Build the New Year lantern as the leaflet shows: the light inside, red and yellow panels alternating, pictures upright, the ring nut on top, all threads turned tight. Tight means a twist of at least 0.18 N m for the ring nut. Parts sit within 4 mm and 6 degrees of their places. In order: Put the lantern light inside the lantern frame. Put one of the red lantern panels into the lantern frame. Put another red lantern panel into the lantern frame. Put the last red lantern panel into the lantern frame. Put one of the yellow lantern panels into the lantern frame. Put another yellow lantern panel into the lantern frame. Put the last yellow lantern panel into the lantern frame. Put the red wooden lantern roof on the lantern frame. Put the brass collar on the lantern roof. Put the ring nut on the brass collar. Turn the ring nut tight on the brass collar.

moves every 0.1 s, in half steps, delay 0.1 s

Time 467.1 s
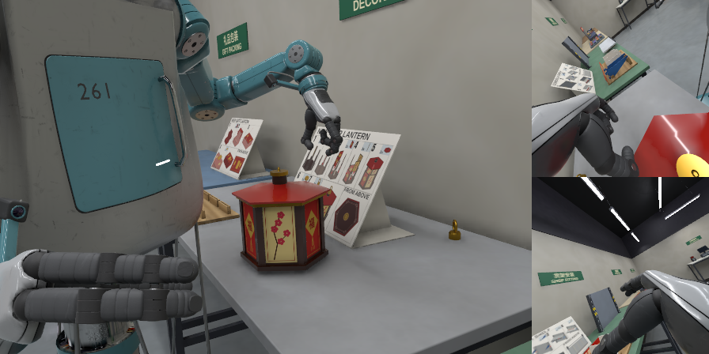C510 R484525315598513515519457411096t515488623i521606624m504606625e366526355 L533529475488599509452486587032t516486608i516421608m506457574e464496527

B521514454
B513509471
B505504489
hold
hold
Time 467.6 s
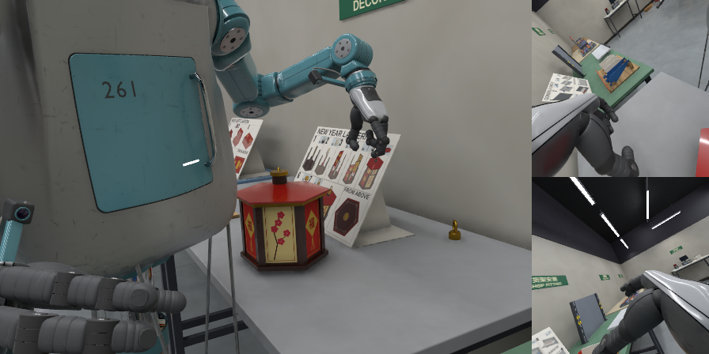C510 R482525310599513503508457410096t515488623i521606624m504606625e371526365 L550529463488599510463486592032t516486608i516421608m506457574e493496521

hold
hold
hold
hold
hold
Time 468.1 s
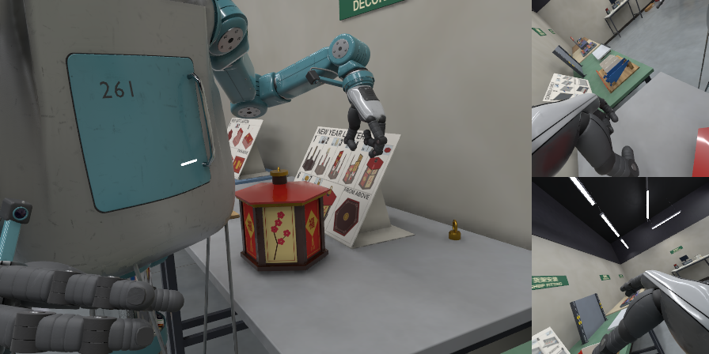C510 R482525310599513503508457410096t515488623i521606624m504606625e371526365 L549529463489599510462487592032t516486608i516421608m506457574e492497522

hold
Li500499501
Lt501502504i500496506m500500505
Lt503509512i501487514m499496523
Lt500518515i503479515m498474544
Lt500522511i504479509m498450544
Lt500518504i505490503m499441528
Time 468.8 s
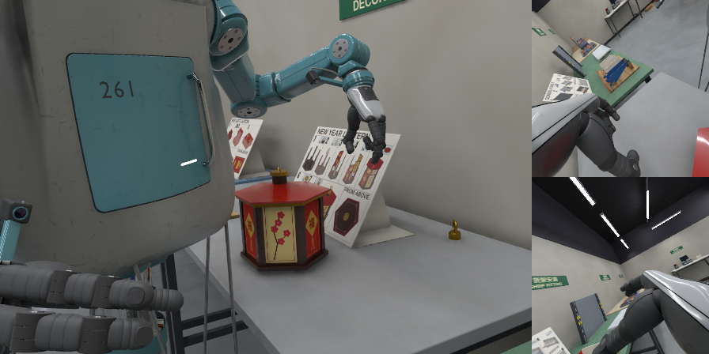C510 R482525310599513503508457410096t515488623i521606624m504606625e371526365 L549529463489599510462487592059t517498622i517402624m505446608e492497522

Lt500509501i503495500m500464509
Lt499504499m500480500
hold
hold
Lm500498500
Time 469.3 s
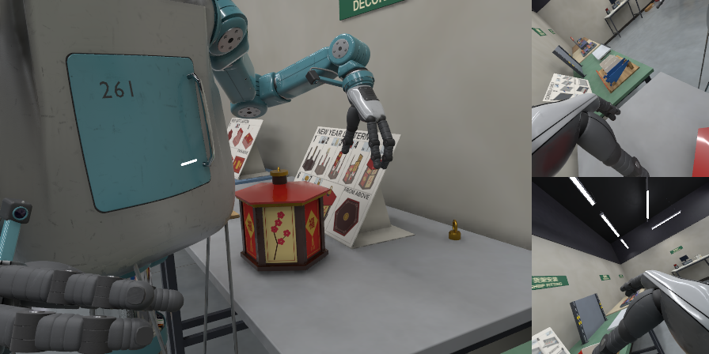C510 R482525310599513503508457410096t515488623i521606624m504606625e371526365 L549529463489599510462487592096t516512623i521395625m504396625e492497522

Lt499498501i500501501m500502501
L508500500500496500500t499489502i500506501m500507501
L520500500500492500500t500484501i500512500m500513500
L530510499500482498500i500513501
L538524501500472498500t500490500i500511500m500511500
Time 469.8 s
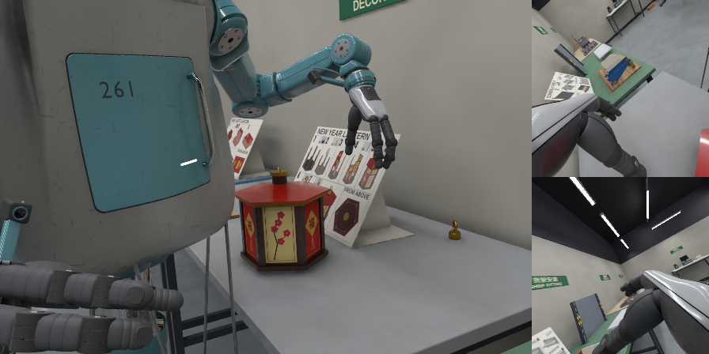C510 R482525310599513503508457410096t515488623i521606624m504606625e371526365 L551529463488599510460487591086t515503625i521402626m504401626e493496522

L540534503500464496500t500490500i500512500m500512500
L540538505500462496500t500493500i500510500m500512500
L538538507500462496500t500495500i500510500m500511500
L540538509502462496500t500496500i500505500m500505500
L540538513502460494500i500503500m500504500
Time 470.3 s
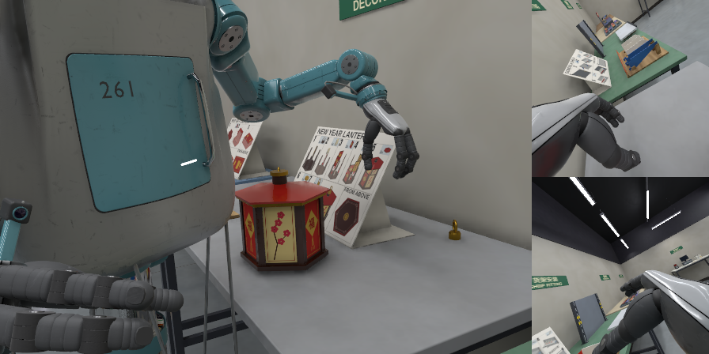C510 R482525310599513503508457410096t515488623i521606624m504606625e371526365 L561537464488599506434488575055t515489624i521419626m504419625e494499520

L542538513500460494500t500497500
L542538515500462494500t500501500m500501500
L544538517502462494500t500497500i500504500m500502500
L546538519502462494500t500498500i500501500m500501500
L548538521502462494500t500496500i500502500
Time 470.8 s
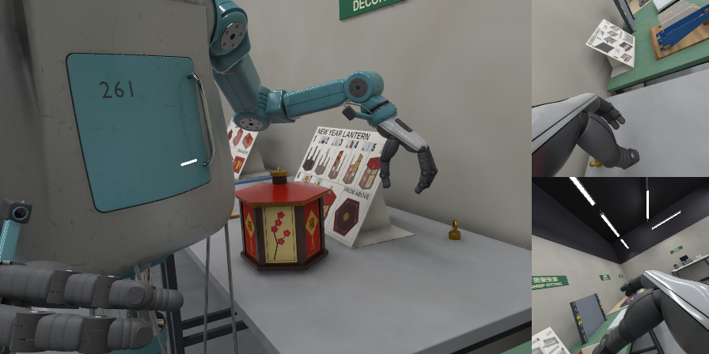C510 R482525310599513503508457410096t515488623i521606624m504606625e371526365 L573548468491600503411490544048t515486625i521424626m504423625e496506515

L548540525502462494500t500499500i500498500
L551540529502462496500t500499500m500499500
L551538533500462496500
L553536535500460494500
L553536537502460494500
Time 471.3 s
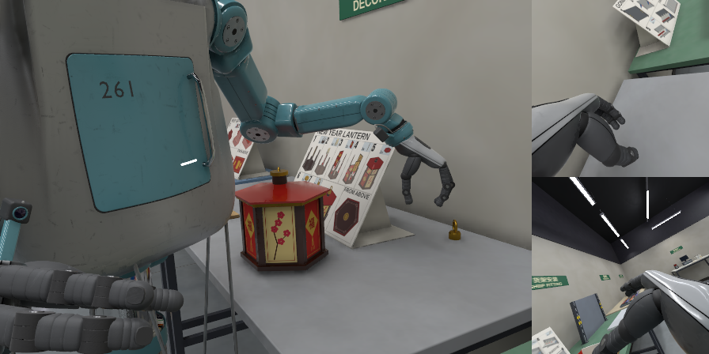C510 R482525310599513503508457410096t515488623i521606624m504606625e371526365 L585557474493600501401493514046t515484625i521423626m504423625e500511510

L553534541502462494500
L553532545502462494500
L553530549500462496500
L553526553500462496500
L551524555502460496500
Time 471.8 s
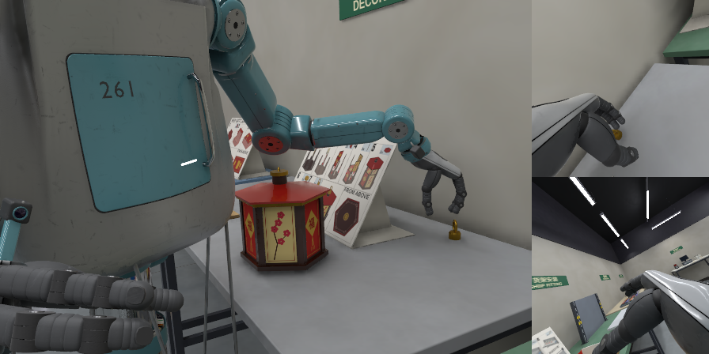C510 R482525310599513503508457410096t515488623i521606624m504606625e371526365 L600566485497600500402497479046t515484625i521423626m504422625e507517501

L547522559502460496500
L545518561502462496500
L537518555500470498500
L527522546500480498500
L517518530
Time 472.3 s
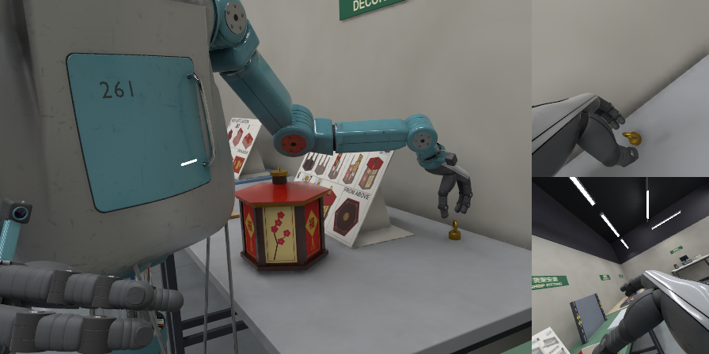C510 R482525310599513503508457410096t515488623i521606624m504606625e371526365 L612572499499600500414499448046t515484625i521423626m504422625e518517492

L506508512502496500500
hold
L500500500
hold
hold
hold
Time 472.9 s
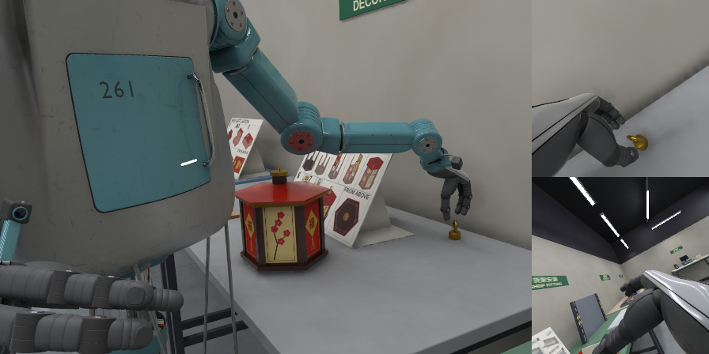C510 R482525310599513503508457410096t515488623i521606624m504606625e371526365 L614574503500600500417500444046t515484625i521423626m504422625e521516491

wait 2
L500516500i500501500m500501500
L502532500t500495499i500504499
L502544498t500498500i500503500m500502500
L502546498t500498500m500501500
L502544498t500495500i500503500m500503500
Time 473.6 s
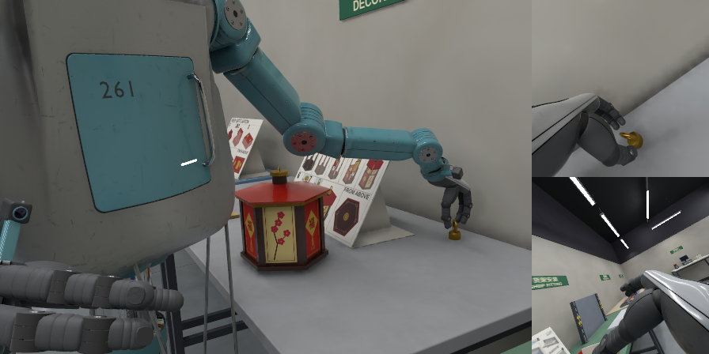C510 R482525310599513503508457410096t515488623i521606624m504606625e371526365 L614581503500600500417500444042t515481624i521425625m504424625e522516488

L502536498t499500500i500501500m500501500
L500522500t500496499i500503499m500502499
L500508500t500501500i501500500m500501500
hold
Lt500499500i500501500m500502500
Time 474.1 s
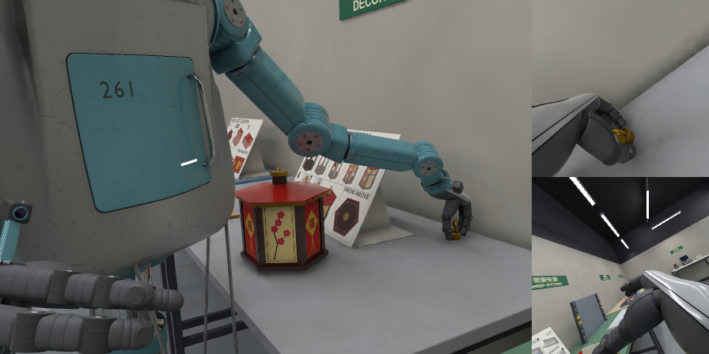C510 R482525310599513503508457410096t515488623i521606624m504606625e371526365 L614587503500600500417500444037t515479624i521428625m504426625e525516485

Lt500496500i500504500m500505500
hold
Lt500496500i500504500m500505500
Lt500497500i500504500m500505500
Lt500497500i500504500m500505500
Lt500497500i500504500m500505500
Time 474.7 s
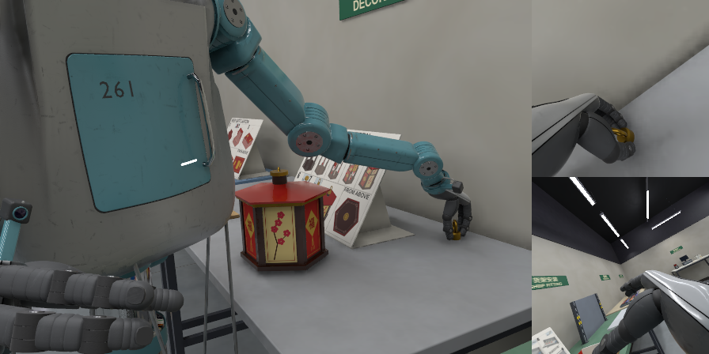C510 R482525310599513503508457410096t515488623i521606624m504606625e371526365 L614587503500600500417500444027t515474624i521432625m504432625e525516485

Lt500497500i500504500m500505500
Lt500501500i500499500m500505500
Lt500497499i500501499m500500499
Lt500493498i500503499m500500499
Lt500490498i500505499m500501499
